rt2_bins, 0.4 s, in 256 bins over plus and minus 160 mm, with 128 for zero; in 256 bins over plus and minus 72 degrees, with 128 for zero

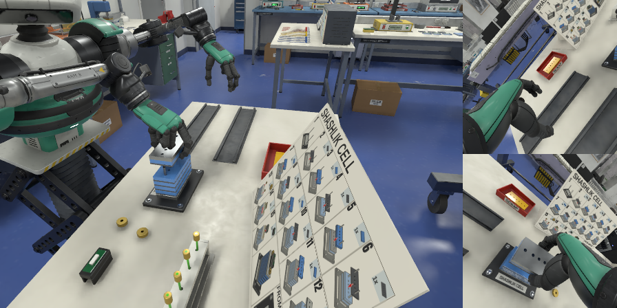R 425 -22 127, -1 -1 -100, 99 13 -1, 50, tips 15 12 124, 25 78 125, 6 78 126, -10 43 56, -22 42 51. L 415 321 184, 0 0 -100, -98 21 0, 77, tips 15 -1 124, 24 -93 125, 7 -93 126, -10 -40 66, -22 -39 59. Base. Camera 777 -516 496, -30 78 -54, 93 36 0

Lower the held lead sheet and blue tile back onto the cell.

0 128 128 124 128 128 128 159 128 128 128 128 128 128 128 128 128 128 128 128 128 128 128 128 128 128 128 128 128 51 128 128 128 128 128 128 128 128 128 128 128 128 128 128 128 128 128 128
